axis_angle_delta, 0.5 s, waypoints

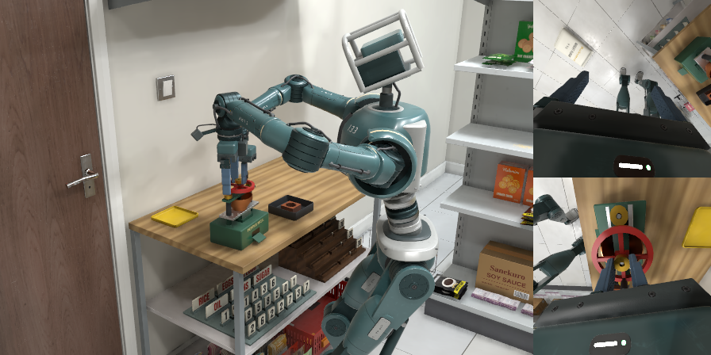R 483 -140 214, 0 0 -100, 97 -26 0, 25. L 442 238 354, 0 0 -100, 0 -100 0, 110. Base. Camera 184 1636 904, 11 -93 -35, -99 -11 0

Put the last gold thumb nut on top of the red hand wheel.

right position: 0.1 -0.1 -0.1; rotation: 0.00 0.00 -1.00 63.4; gripper: 0.0
left position: 0.0 0.0 0.0
base: 0.0 0.0 0.0
